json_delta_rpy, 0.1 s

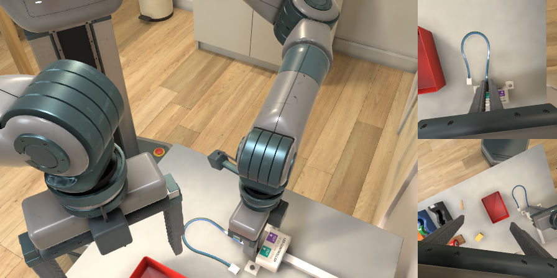R 734 -104 1033, 0 0 -100, 0 100 0, 128. L 698 125 820, -1 -1 -100, -54 84 0, 9. Base. Camera 976 -106 1496, -61 31 -73, 47 88 -1

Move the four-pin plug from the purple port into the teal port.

{"left": {"position": {"x": 0.5, "y": 0.3, "z": 0.0}, "grip": 0.00}}
